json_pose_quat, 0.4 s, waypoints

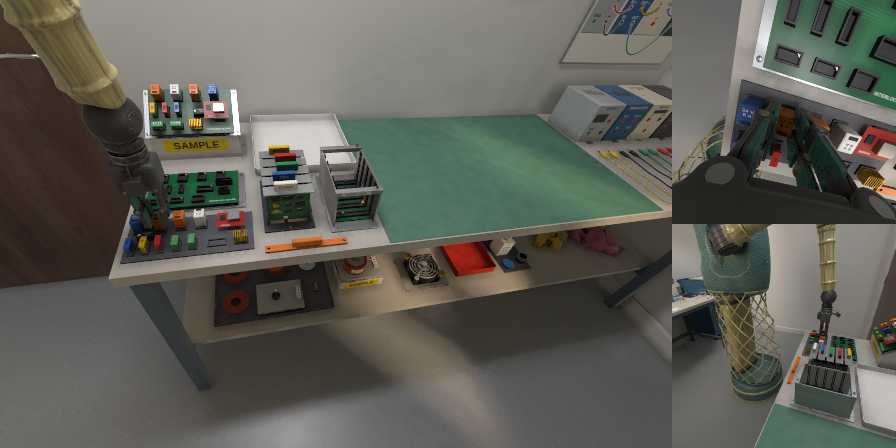R 658 -105 50, 0 -1 -100, 14 -99 1, 21. Base. Camera 112 -412 580, 69 -13 -71, -9 -99 9
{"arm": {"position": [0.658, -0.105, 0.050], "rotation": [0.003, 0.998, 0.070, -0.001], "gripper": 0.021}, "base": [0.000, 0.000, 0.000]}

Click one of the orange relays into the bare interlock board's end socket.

{"arm": {"position": [0.700, -0.096, 0.079], "rotation": [0.002, 0.998, 0.070, 0.000], "gripper": 0.011}}
